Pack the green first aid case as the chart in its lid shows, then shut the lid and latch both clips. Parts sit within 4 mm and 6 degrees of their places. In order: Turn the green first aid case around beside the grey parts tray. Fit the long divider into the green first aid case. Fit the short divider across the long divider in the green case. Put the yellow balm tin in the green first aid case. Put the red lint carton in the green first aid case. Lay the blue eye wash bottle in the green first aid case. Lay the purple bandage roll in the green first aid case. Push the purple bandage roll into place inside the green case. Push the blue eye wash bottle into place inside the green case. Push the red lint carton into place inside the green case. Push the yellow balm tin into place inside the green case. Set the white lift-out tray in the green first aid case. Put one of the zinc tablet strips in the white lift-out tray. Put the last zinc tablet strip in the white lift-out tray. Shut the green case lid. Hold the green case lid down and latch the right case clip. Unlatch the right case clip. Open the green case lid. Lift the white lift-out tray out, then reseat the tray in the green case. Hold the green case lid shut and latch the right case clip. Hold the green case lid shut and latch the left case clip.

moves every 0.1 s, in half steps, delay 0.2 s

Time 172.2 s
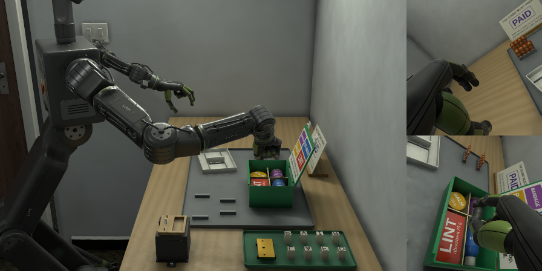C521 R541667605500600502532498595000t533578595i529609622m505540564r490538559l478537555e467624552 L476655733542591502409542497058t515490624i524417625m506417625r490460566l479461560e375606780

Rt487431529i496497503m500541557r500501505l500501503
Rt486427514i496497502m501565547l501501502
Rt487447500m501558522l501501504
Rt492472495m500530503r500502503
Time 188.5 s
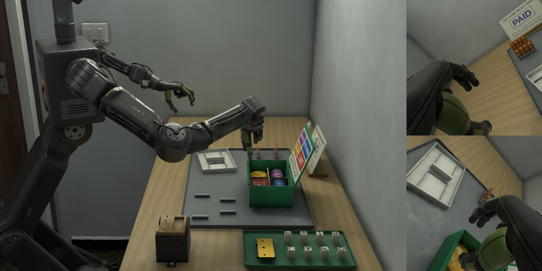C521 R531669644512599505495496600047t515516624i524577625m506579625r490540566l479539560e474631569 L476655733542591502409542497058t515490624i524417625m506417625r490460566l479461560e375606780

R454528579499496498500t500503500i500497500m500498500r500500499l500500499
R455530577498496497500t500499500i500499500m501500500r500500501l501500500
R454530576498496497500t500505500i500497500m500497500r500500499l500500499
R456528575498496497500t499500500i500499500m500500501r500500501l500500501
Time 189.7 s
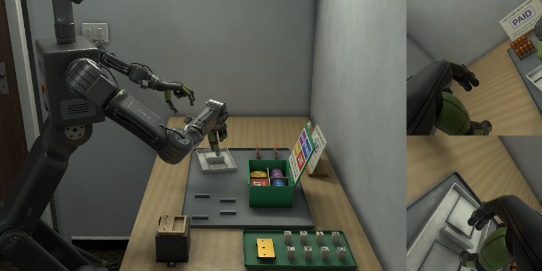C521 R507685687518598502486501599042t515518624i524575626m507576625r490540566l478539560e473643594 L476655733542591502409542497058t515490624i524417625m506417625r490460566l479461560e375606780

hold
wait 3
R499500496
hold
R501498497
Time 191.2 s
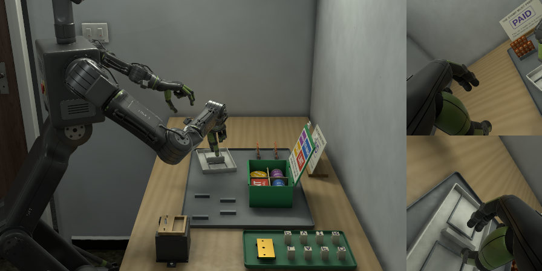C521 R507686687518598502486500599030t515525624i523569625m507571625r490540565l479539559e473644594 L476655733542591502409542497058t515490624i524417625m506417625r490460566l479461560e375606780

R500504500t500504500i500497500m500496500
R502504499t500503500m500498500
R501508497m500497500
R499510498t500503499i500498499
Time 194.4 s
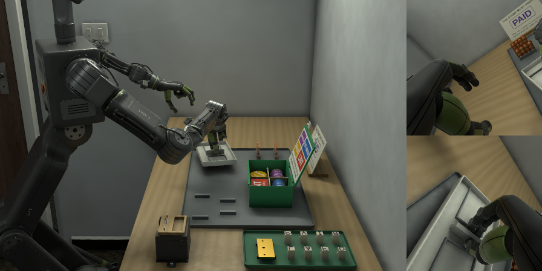C521 R507686687518598502486500599004t516539623i523557625m506558624r490543556l478542551e473643594 L476655733542591502409542497058t515490624i524417625m506417625r490460566l479461560e375606780

R499496498
R501488497
R501480494
R507468486500502500500
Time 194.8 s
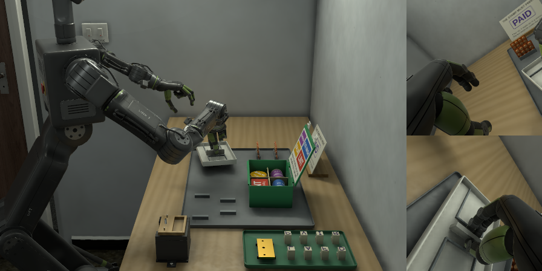C521 R507685687518598502485500599004t516538623i523557625m506557624r490543556l478542551e473643594 L476655733542591502409542497058t515490624i524417625m506417625r490460566l479461560e375606780

R512454475
R522444464499504503500
R529442452
R532440447499504503500
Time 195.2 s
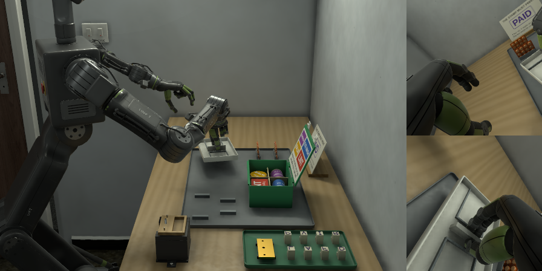C521 R510678683517598502487501599004t516538623i523557625m506557624r490543556l478542551e475640590 L476655733542591502409542497058t515490624i524417625m506417625r490460566l479461560e375606780

R534442446498506504500
R535450444498506504500
R537460440498506504500
R541470435497506502500
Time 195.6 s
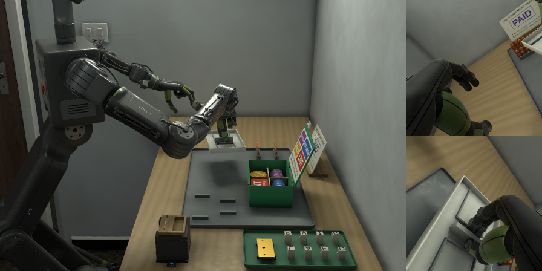C521 R517666672515599500491501600004t516538623i523557625m506557624r490543556l478542551e478634584 L476655733542591502409542497058t515490624i524417625m506417625r490460566l479461560e375606780

R543476431497506502500
R543480431499508503500
R543482431499508503500
R545482430498506504500e505472478
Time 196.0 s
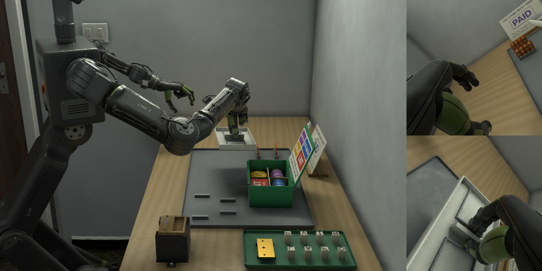C521 R526660658513599498495503600004t516538623i523557625m506557624r490543556l478542551e479629578 L476655733542591502409542497058t515490624i524417625m506417625r490460566l479461560e375606780

R544482428498506504500
R541490432497508502500
R541500435497508502500
R541514435498506504500
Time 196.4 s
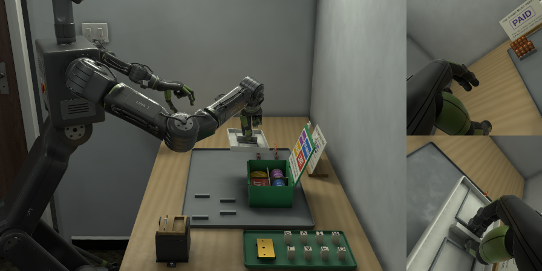C521 R537657643510599496501504600004t516538623i523557625m506557624r490543556l478542551e479624573 L476655733542591502409542497058t515490624i524417625m506417625r490460566l479461560e375606780

R540526438498506504500
R536532442498506501500
R532532447498506501500
R523526459
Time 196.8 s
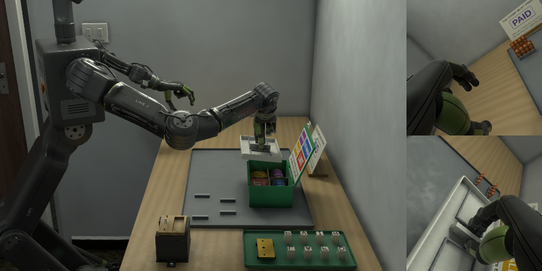C521 R546662629507600494505506600004t516538623i523557625m506557624r490543556l478542551e480623573 L476655733542591502409542497058t515490624i524417625m506417625r490460566l479461560e375606780

R516516473498502501500
R507506488
R501500497
R497496499499500498500
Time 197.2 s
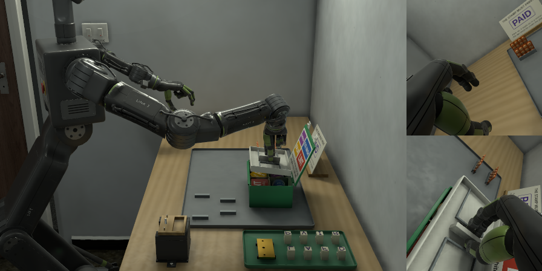C521 R551667622505600493508507599004t516538623i523557625m506557624r490543556l478542551e480622574 L476655733542591502409542497058t515490624i524417625m506417625r490460566l479461560e375606780

hold
hold
hold
hold
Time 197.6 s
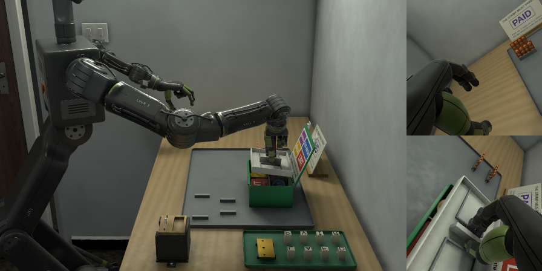C521 R551667621506600492508507599004t516538623i523557625m506557624r490543556l478542551e480622574 L476655733542591502409542497058t515490624i524417625m506417625r490460566l479461560e375606780

R497496502
hold
hold
hold
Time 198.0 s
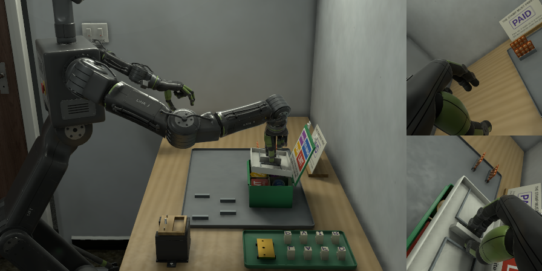C521 R551667622506600492508507599004t516538623i523557625m506557624r490543556l478542551e480622574 L476655733542591502409542497058t515490624i524417625m506417625r490460566l479461560e375606780

R496500501
R496502501
R496504498
R495506496498498501500
R495506496
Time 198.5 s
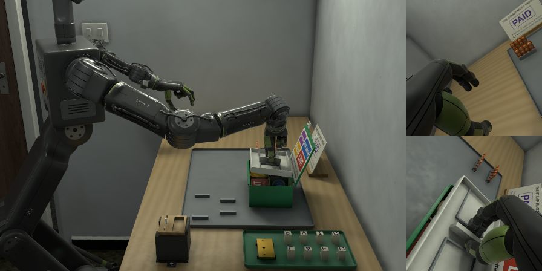C521 R551668622506600492508507599004t516538623i523557625m506557624r490543556l478542551e480623574 L476655733542591502409542497058t515490624i524417625m506417625r490460566l479461560e375606780

R497506499
R497508499
R496510501
R498508501
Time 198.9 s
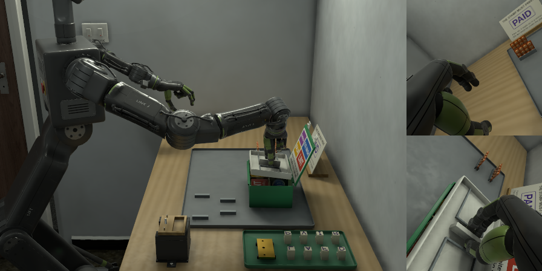C521 R550670621505599491507508599004t516538623i523557625m506557624r490543556l478542551e480623574 L476655733542591502409542497058t515490624i524417625m506417625r490460566l479461560e375606780

R498508501
R498508501
R497508499
R497504499
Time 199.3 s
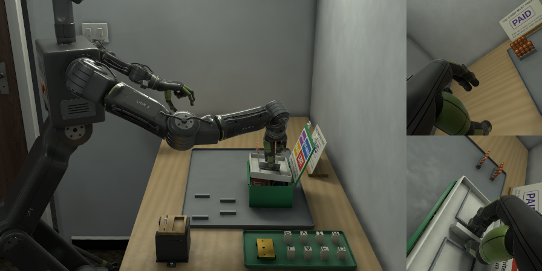C521 R550673621505599491507508599004t516538623i523557625m506557624r490543556l478542551e480624575 L476655733542591502409542497058t515490624i524417625m506417625r490460566l479461560e375606780

hold
hold
hold
R500496500
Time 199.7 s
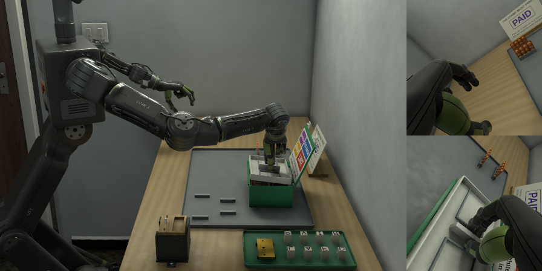C521 R550674621505599491507508599004t516538623i523557625m506557624r490543556l478542551e480625575 L476655733542591502409542497058t515490624i524417625m506417625r490460566l479461560e375606780

hold
R501496502t501509497i499495499
R501496502498502501500
R501498502499502498500
R498502501501500494500
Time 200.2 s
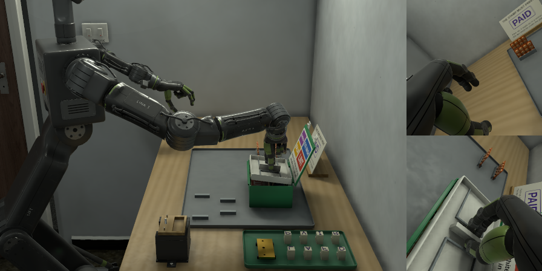C521 R551674622505599491507508599004t516538623i523557625m506557624r490543556l478542551e480624576 L476655733542591502409542497058t515490624i524417625m506417625r490460566l479461560e375606780

R496504498503500493500
R496504498504500492500
R496506498504500492500
R494506499504500492500
